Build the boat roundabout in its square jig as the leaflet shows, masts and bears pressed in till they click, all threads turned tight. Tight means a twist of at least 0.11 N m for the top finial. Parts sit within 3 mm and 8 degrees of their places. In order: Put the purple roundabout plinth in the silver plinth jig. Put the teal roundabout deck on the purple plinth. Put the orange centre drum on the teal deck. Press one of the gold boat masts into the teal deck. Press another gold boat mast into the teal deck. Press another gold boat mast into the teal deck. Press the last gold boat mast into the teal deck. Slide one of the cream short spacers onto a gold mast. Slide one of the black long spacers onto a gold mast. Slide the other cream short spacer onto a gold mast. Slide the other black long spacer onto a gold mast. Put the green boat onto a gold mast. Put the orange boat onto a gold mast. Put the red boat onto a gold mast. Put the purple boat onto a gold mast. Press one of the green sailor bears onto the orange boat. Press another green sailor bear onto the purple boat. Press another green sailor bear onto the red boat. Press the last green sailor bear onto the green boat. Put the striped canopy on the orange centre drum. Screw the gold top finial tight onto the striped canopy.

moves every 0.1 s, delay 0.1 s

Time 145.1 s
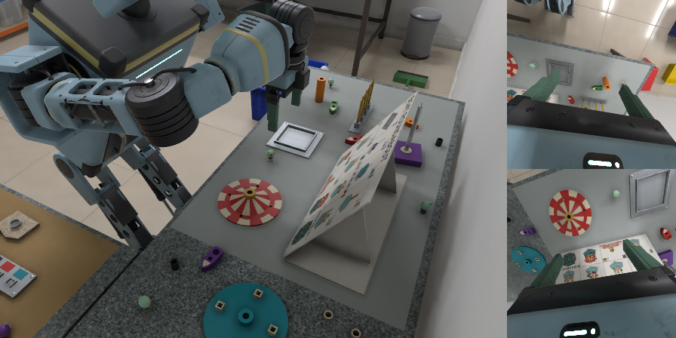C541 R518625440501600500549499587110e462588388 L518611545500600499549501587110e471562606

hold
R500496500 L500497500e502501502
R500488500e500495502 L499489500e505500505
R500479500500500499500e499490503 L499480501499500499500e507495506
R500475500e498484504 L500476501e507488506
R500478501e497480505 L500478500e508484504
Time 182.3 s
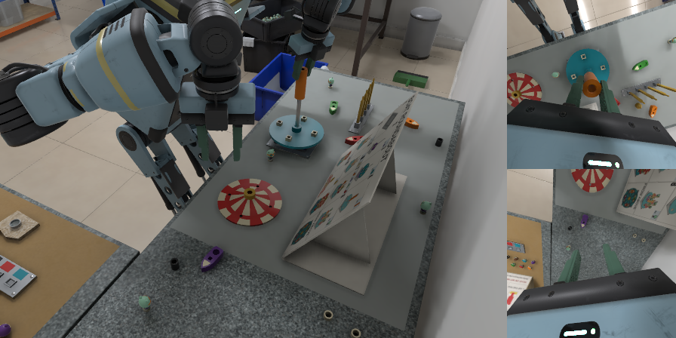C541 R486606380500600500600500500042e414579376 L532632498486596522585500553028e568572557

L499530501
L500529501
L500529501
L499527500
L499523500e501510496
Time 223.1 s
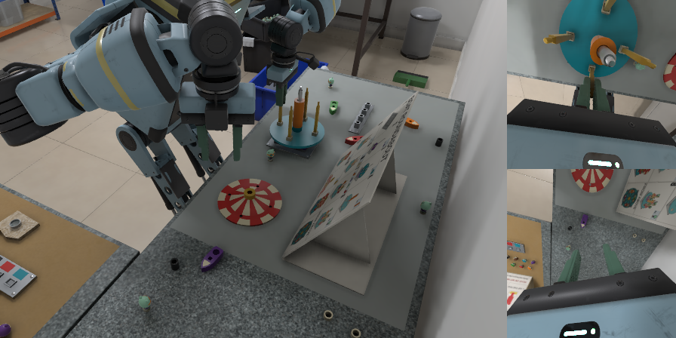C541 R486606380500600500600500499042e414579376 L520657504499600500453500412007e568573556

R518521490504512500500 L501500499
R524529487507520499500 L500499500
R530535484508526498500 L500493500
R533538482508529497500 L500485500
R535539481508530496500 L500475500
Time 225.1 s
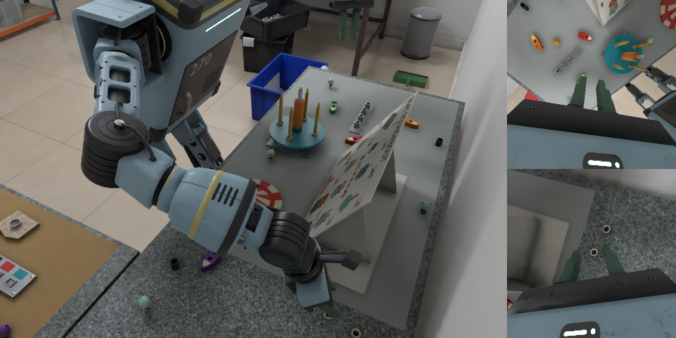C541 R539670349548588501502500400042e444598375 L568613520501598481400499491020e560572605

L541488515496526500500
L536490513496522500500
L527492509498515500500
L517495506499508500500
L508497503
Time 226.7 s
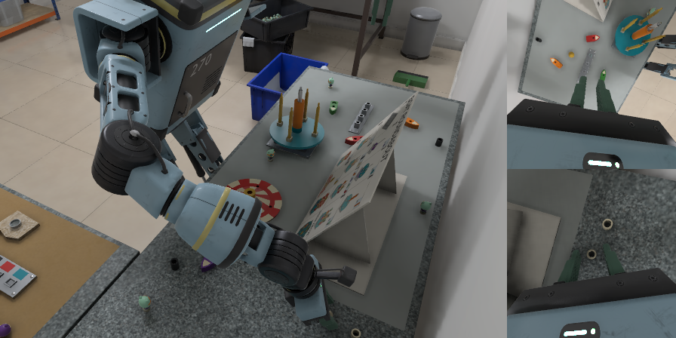C541 R539683349549587501502500400042e447603376 L588606527492597475405500530020e560576607

R500500500
R500500500500500500460
R500500500500500500460
R500500500500500500464
hold
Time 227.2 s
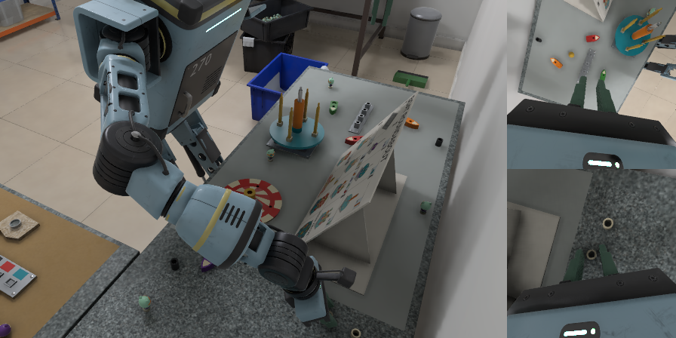C541 R539683349549587501502500400022e447604376 L588606527492597475405500530020e560576607

hold
hold
R500499500
R500492500
R500483500
R500471500
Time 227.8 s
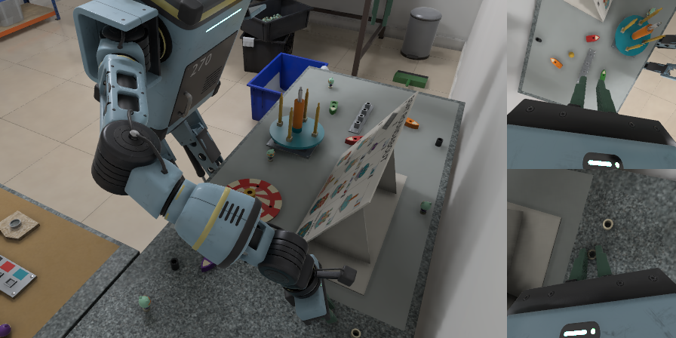C541 R539681349549587501501500400016e447603376 L588606527492597475405500530020e560576607

R500462500
R500453500500499500500
R500448501500498500500
R500446501500497500500
R500446502500496501500e495478500
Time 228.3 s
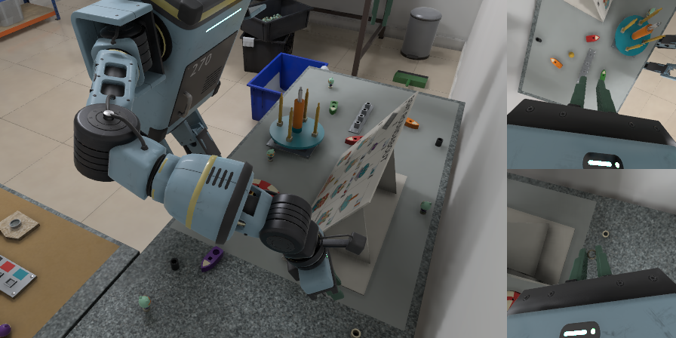C541 R539657350549587501503499400016e442594374 L588606527492597475405500530020e560576607

R500446505500495501500e496478501 Le499496500
R499448511500495500500e494479501
R497453521501495500500
R495460532501495500500 L500501500
R494472542500495500500
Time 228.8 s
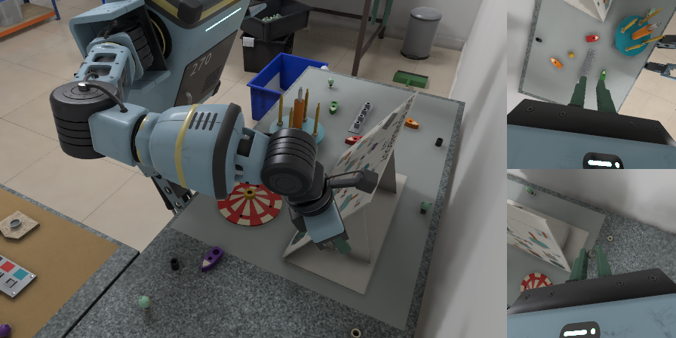C541 R538630357549587506512500401016e438583375 L588606527492597475405500530020e560575607

R493484549500495500500
R493496553500495500500
R493502554500495500500
R492506554501495501500
R492507554501495501500e498496501 Le500501500
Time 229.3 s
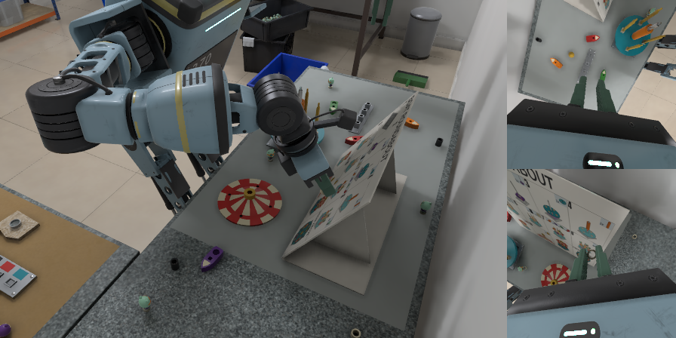C541 R534625384548587509521499402016e431581374 L588606527492597475405500530020e560575607

R492508554500495500500
R492507554500495500500
R492506554500495500500
R493507554501495500500
R493507554501495500500e516493502
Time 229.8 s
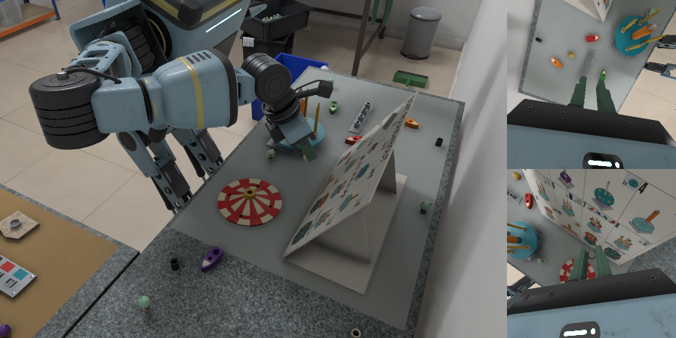C541 R530629413547587513530499404016e433579375 L588606527492597475405500530020e560576607

R492507553500495500500e521490504
R492507554500495500500
R492507554500495500500
R493507553500495500500
R493507553500495500500e540492513
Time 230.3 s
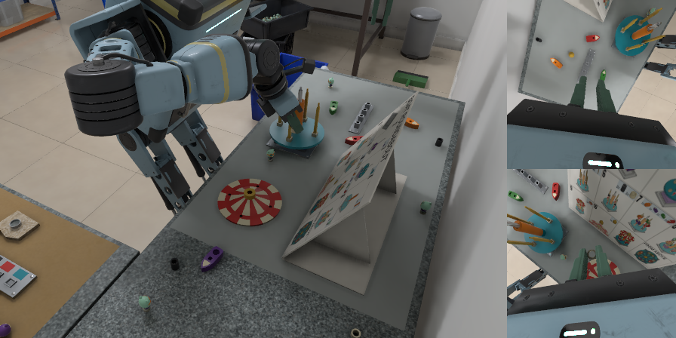C541 R525633442545587518538499408016e445575377 L588606527492597475405500530020e560576607

R492507554501495500500e542489517
R492507554501495500500
R492507553500495500500
R492507553500495500500
R493507554500495500500e550498535
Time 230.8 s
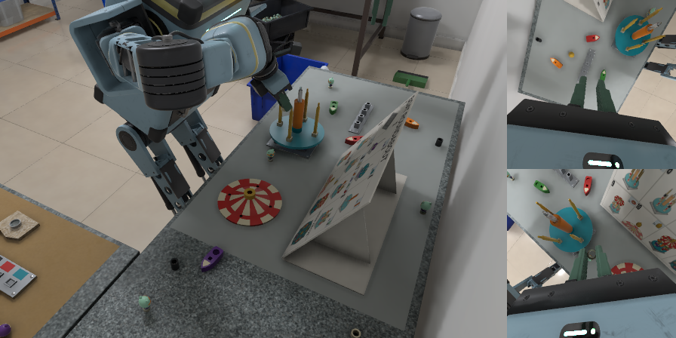C541 R521637471543587522547499412016e469571387 L588606527492597475405500530020e560575607

R493507554500495500500e548496540
R493506550500496500500
R493505545500497500500
R495504533
R497503521501499500500
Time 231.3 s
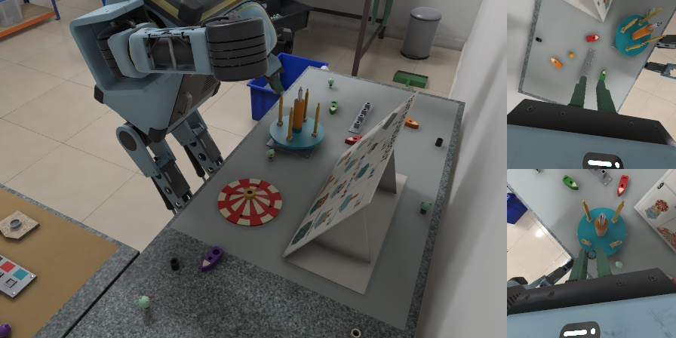C541 R517640498541588525553499415016e493571408 L588606527492597475405500530020e560575607

R498501511
hold
hold
hold
R506502503
R511504506500500499500e505502508
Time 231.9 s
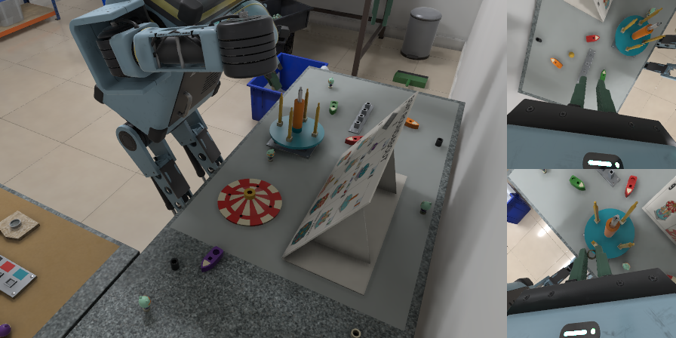C541 R516641502541587526553500415016e497572413 L588606527492597475405500530020e560575607

R513508507e506503508
R512510507500500499500
R507511504
R502513502
R500513500
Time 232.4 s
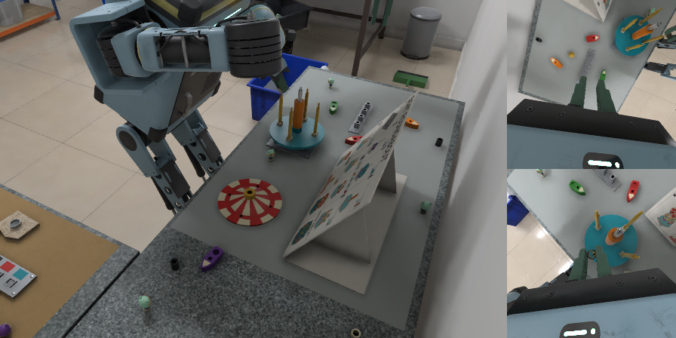C541 R522645505542587526553499415016e500575417 L588606527492597475405500530020e560575607

R500514500
R500517500
R500522500e504515502
R500528500e505519504
R500532500e505523504
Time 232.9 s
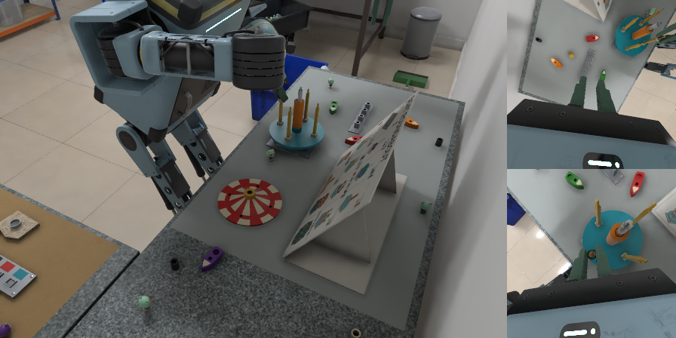C541 R522654505542587526553499415016e502582418 L588606527492597475405500530020e560575607

R500532500e504525503
R500529500e502523502
R499523500e501518501
R499514500e501510501
R500507500
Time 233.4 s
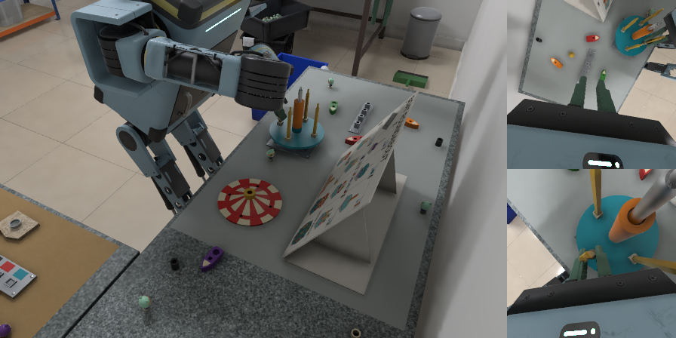C541 R522670505542587526553499415016e504593419 L588606527492597475405500530020e560575607

hold
hold
hold
R500500500500500500514
hold
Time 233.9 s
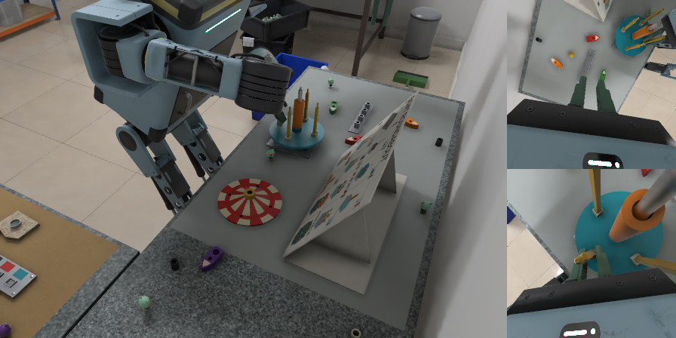C541 R522671505542587526553499415016e504594420 L588606527492597475405500530020e560575607

hold
hold
R500499500 L501501499
R500492500 L504505497500499500500
R500483500 L509510493499497500500
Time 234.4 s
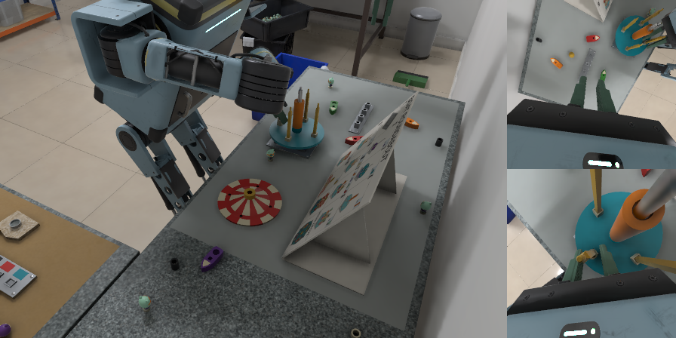C541 R522671505542587526553499415030e504594420 L588607527492597475405500530020e560576607

R500472500 L516517488498491500500
R500462499e496469497 L522524484498485500520
R500453497e492460494 L527530480497481500500
R498449493500499500500e486459489 L531533477496478500500
R495453481499495502500e475460475 L533534476495476500500
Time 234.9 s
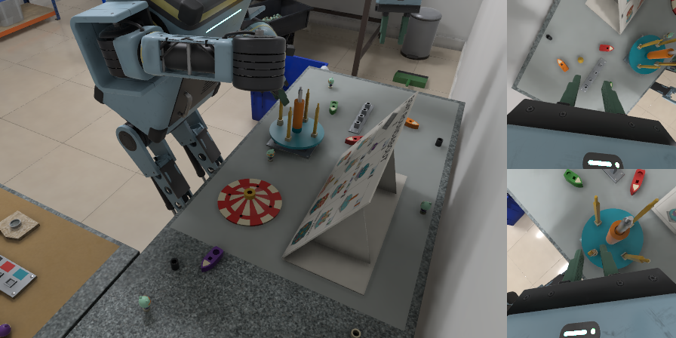C541 R522651504542587526553499415030e502581417 L599619519498596470400500507040e563579602

R490462468498490504500 L533536476495476499500
R487472458497485504500 L533535476496476498500
R485481452496483505500 L533535476496476498500
R484485449496482505500e447495457 L534535477496476498500
R484486449496482505500e447500463 L534535478496476497500
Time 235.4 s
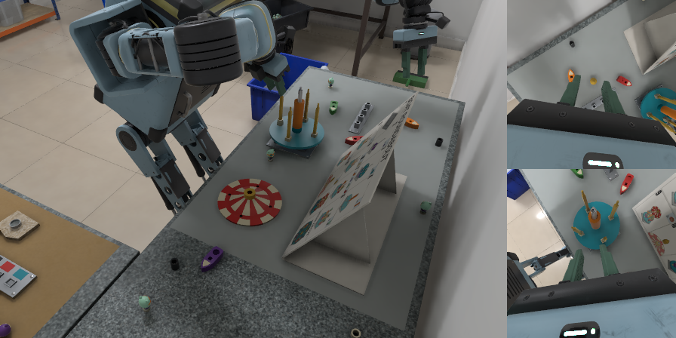C541 R516635484530591529571499430030e482567398 L617637506513593466407500463040e568585592

R484487449495482505500e449505468 L533535478496476497500e507512469
R484487448494482504500e452508474 L533534478496476496500e506512466
R484487448494482504500e454508479 L533535478496476496500e504515463
R484487447494482504500e457510483 L531537480497476496500
R485486447493482503500e462509488 L528535483497479496500
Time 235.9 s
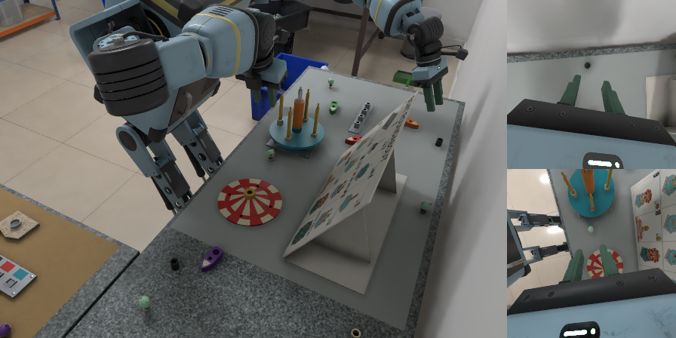C541 R507627457514595528590499457030e454569381 L635657494532590470432500427040e571593574

R485486447493482503500e465507491 L523533486498482497500
R485486446493482503500e467507493 L515526491499488498500
R486487446493482502500e469506495 L507519495499494498500
R486487446493482501500 L503509499
R486486446492482501500
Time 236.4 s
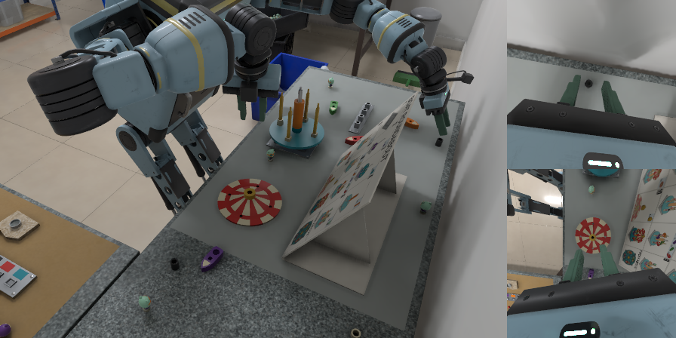C541 R499619428503598519599499489030e434574376 L643671489542587476451500413040e571602558

R486486445492482501500 L501500500
R486487445492483501500
R487487445492483500500
R487486446493483499500e481502502
R488487448493484499500
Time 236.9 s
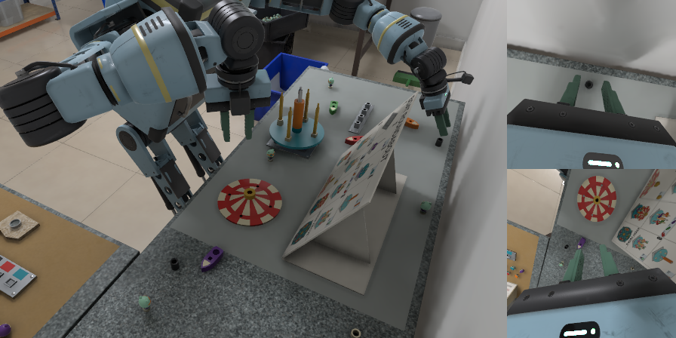C541 R492612400500600507598499521030e422578375 L644671489542587476451500413040e571602557

R489488453494487499500
R492491465496492500500 L500499500
R495495477497496501500
R498497489
R499499496
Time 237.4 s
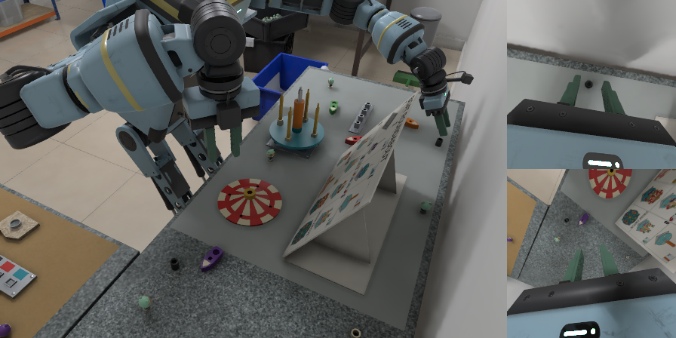C541 R487607381500600500593500538030e415579376 L643671489542587476451500413040e571602558

R500500499
hold
L500501500
L500507500
L500514500
L500521501501500501500
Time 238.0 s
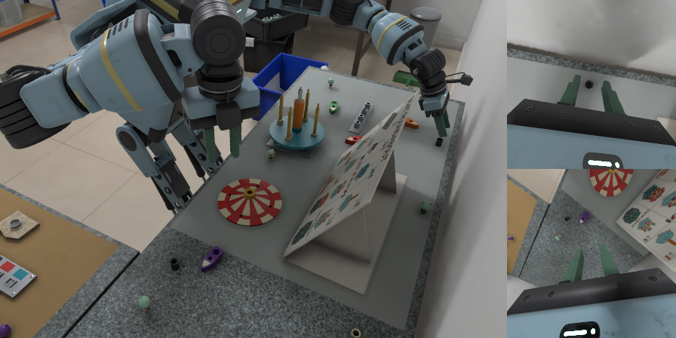C541 R487606381500600500593500538030e415579376 L643673489542587476451500413040e571603558

L500524500
L500520500500500500500
L500513500500500500460
L500506501500500500500
L500502500
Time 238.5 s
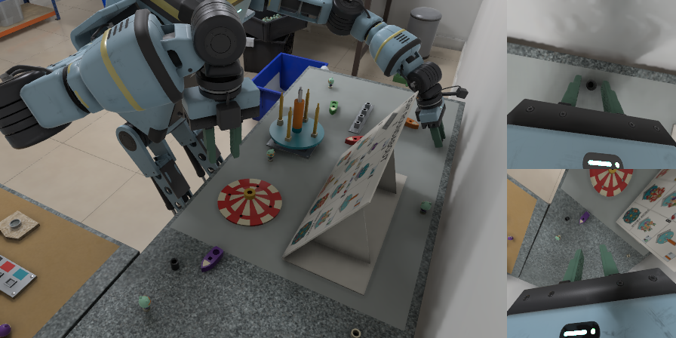C541 R487606381500600500593500538030e415579376 L644682489541588477451500413030e569609554

hold
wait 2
L500499500
L497494500
L493489501500502500500
L482485504500509500500
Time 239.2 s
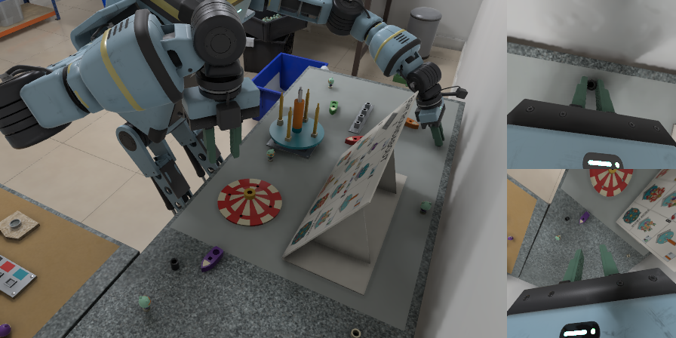C541 R487606381500600500593500538030e415579376 L643682489542588476451500413016e569609555

L469485506500516500500
L458482508500524500500
L451480509500530501500
L448479509500533501500e497485545
L447479509500533501500e494487541
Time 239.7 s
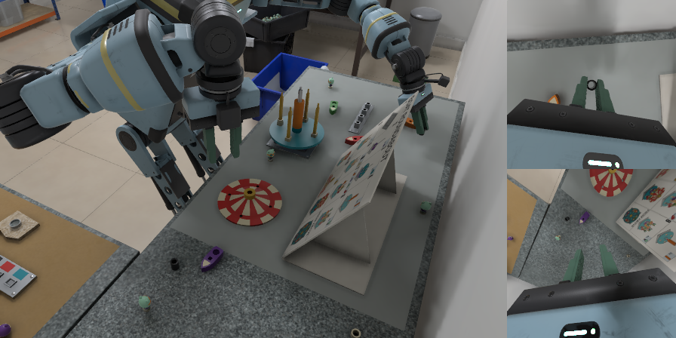C541 R487606381500600500593500538030e415579376 L626673492532588464425501434016e571601576

L447479509500533501500e493490536
L447479510500533502500e493493531
L447480511500533502500e492494528
L447478511500534501500e493494522
L447478511500534501500
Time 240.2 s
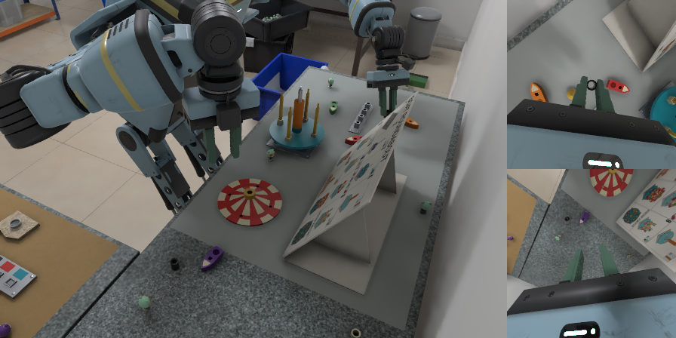C541 R487606381500600500593500538030e415579376 L598661498506588452401500488016e568595594

L447480512500533501500
L448479513500533501500
L448478513500534501500
L447478513500534501500e498493504
L448479513500533501500e499492502
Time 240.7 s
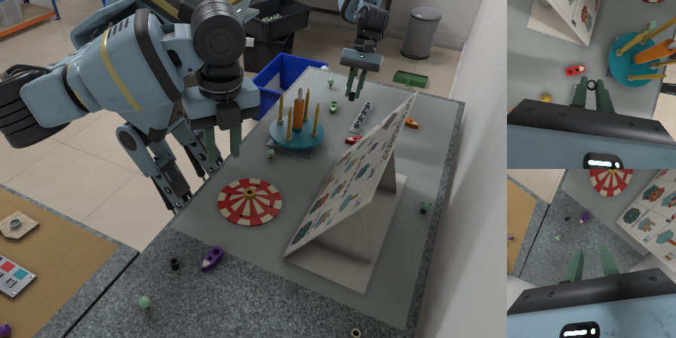C541 R487606381500600500593500538030e415579376 L570650505477588458412500548016e564593602

L452480513500530501500e500493499
L457482512500526501500e501495497
L468487509500517501500e501496497
L479491505500509501500e500495500
L490495502e500499499
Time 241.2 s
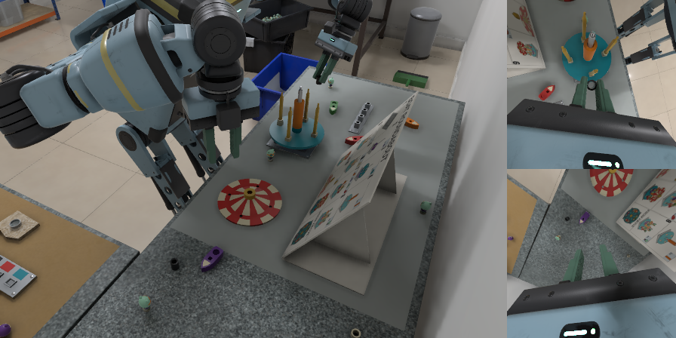C541 R487607381500600500593500538030e415579376 L546641511460588473445500583016e564590603

L497498500500501500500e500500499
hold
hold
hold
hold
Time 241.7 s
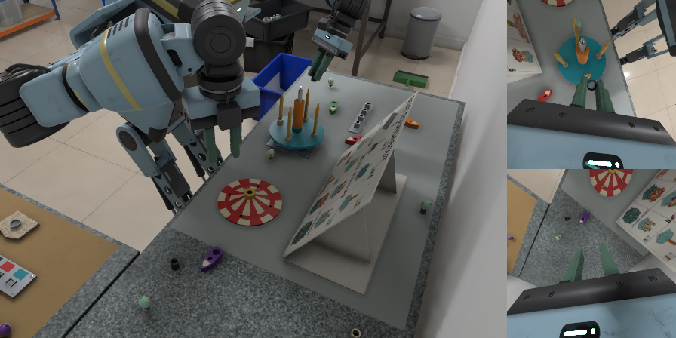C541 R487606381500600500593500538030e415579376 L543639512459587475447500585016e564589603

L496502497
L492505493499500500500
L490509491498500501500
L491511493
L495513496
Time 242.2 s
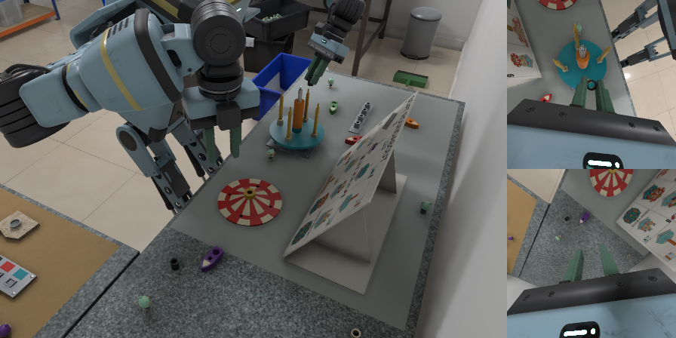C541 R487606381500600500593500538030e415579376 L540642509458587473447500585016e565590601

L498513499
L500512500
L500513500
L500517500
L499523501500499500500e500508500
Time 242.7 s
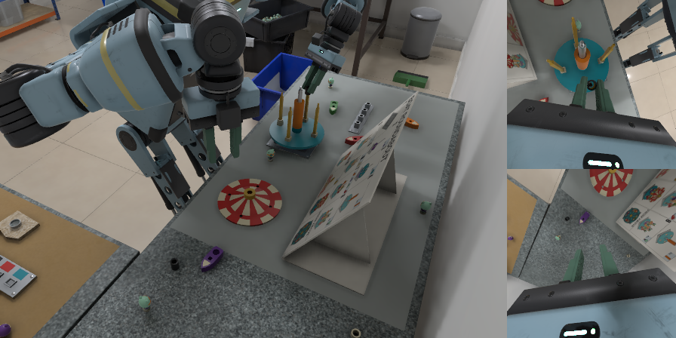C541 R487606381500600500593500538030e415579376 L539649508458587473447501585016e565594600

L499528501500498500500e500509500
L499531501500497500500e500511500
L498532501500497500500e500513499
L499530501e500513499
L500523500500499500500e500509499
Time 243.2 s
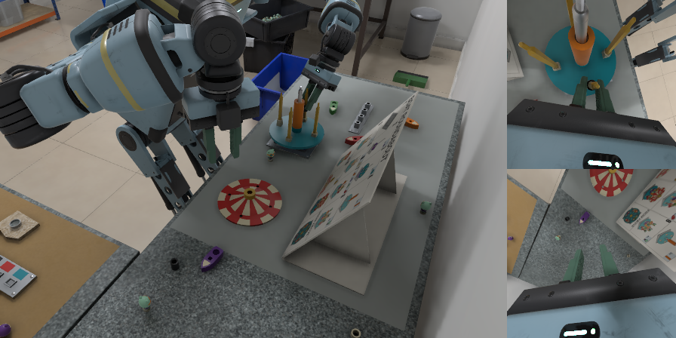C541 R487606381500600500593500538030e415579376 L539665509459587472444500583016e566599599

L500515500
L500507500500499499500
hold
hold
hold
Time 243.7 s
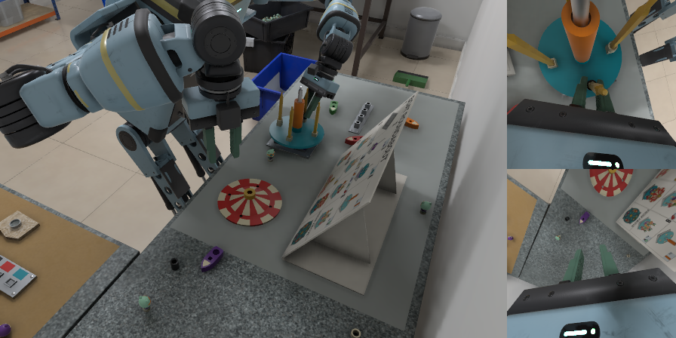C541 R487606381500600500593500538030e415579376 L539671508460587471442501582016e565602599

L500500500500500500514
hold
hold
hold
R502502499 L500497500
R506506496501503500500 L500490500
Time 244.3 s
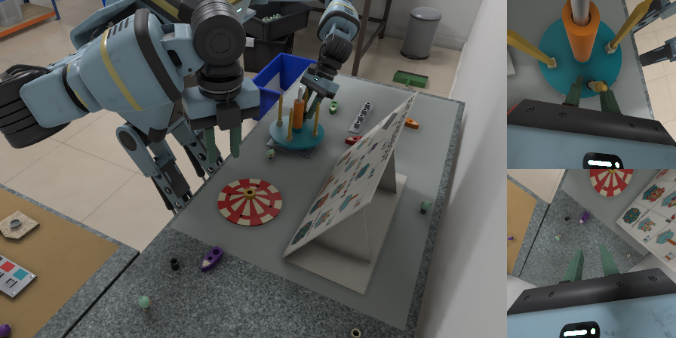C541 R487606381500600500593500538030e415579376 L539671508460587471442501582030e565602599

R511511493502508500500 L502481501
R517516490503516501500 L508472502500498500500
R522521487504524501510 L517465505501493499500
R526525485506529501500 L525461508503486497500
R529527484506532500500 L531460510504481496500
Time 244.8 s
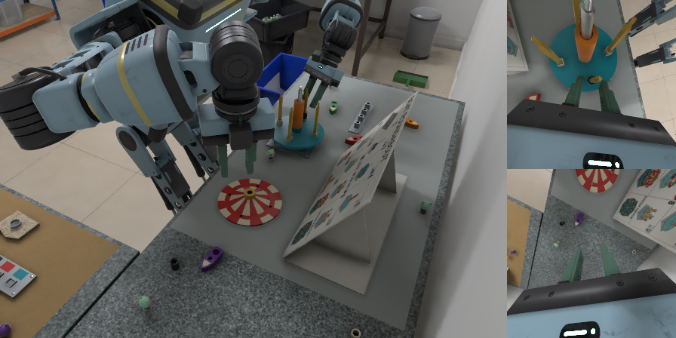C541 R494613376499600505599500516040e420580375 L542659510462587469439501579030e564597602

R530527484506534499500 L535460511504479497500e490479519
R530527483506534498500 L537461512504478497500e491480514
R530527483506534497500e516504498 L536461512505479497500e492481513
R530528483506534496500 L536462513505479497500
R531526482505534495500 L536460513505479497500
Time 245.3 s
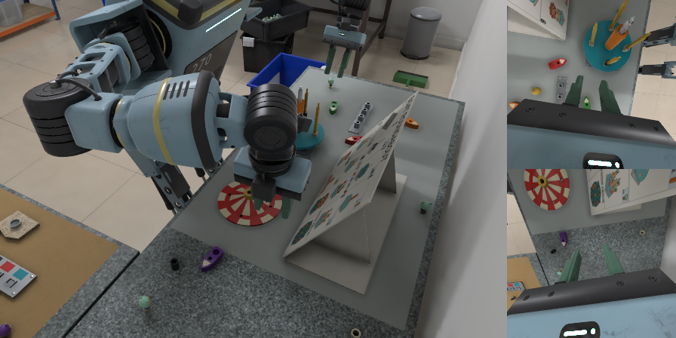C541 R510628368507598516590501456040e431582374 L560638516480592466414500551030e559587611

R531528482505534495500 L536462514506479498500
R532527481504534494500 L536461513506479499500
R532526480503534494500 L535462513506479499500
R531526480502534493500 L532465512505481499500
R531527480502534493500e515507502 L526471511504485499500e499484494
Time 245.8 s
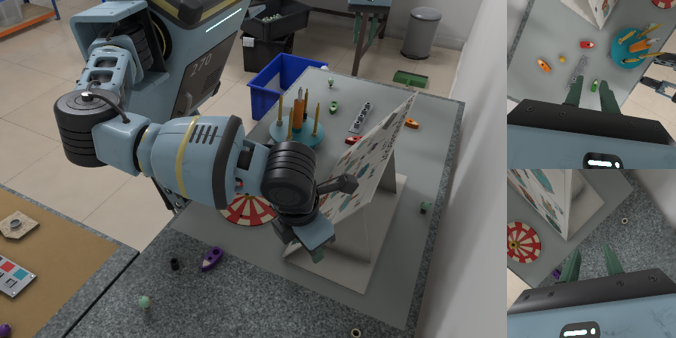C541 R527642357526595514546500411040e439587374 L580616523496595470401500514030e558579612

R531527479501534493500 L519479507503491499500
R530527478499534493500 L512487504502495500500
R529528479499534493500 L505495502
R527529480498532493500
R524528482497529493500
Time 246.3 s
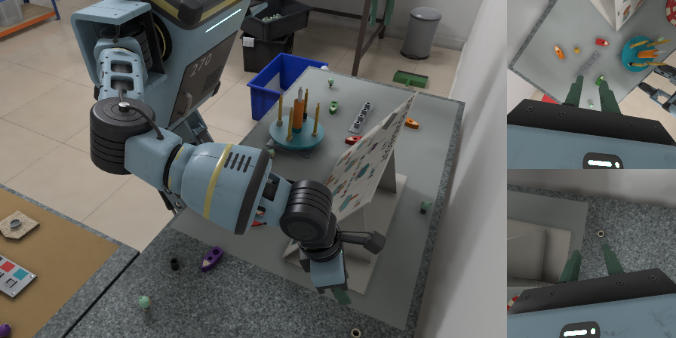C541 R543657346541591494485501401040e449592376 L588606527500597474400500497030e558574609

R519526485497524495500
R512521491498515497500
R506515496499506498500
R502507498499502499500
hold
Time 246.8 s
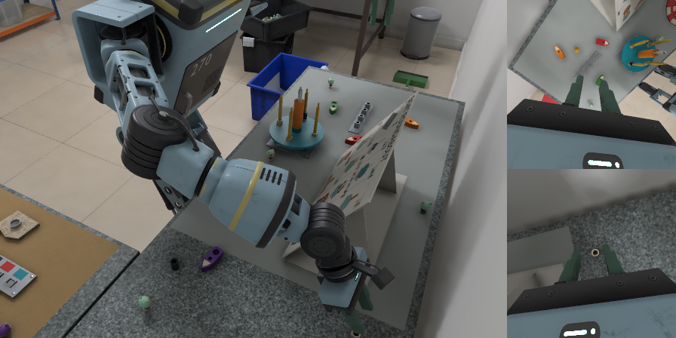C541 R551670340543587477452500412040e459598379 L589606527500597474400500498030e558574609

hold
hold
hold
R499507500
R498515500
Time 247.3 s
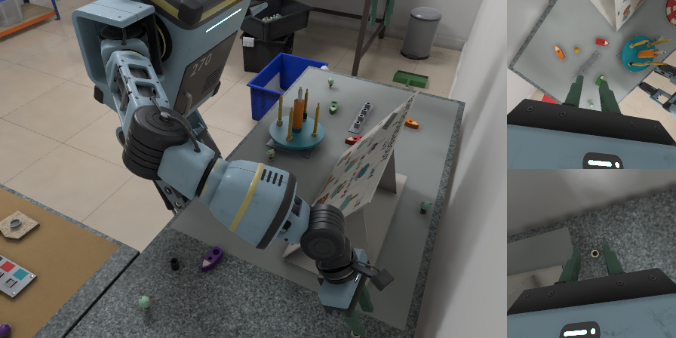C541 R552670340543587476451500413040e460598379 L588606527500597474400500498030e558574609

R499523500
R500526500
R500523500
R500515500
R500506500501500500500
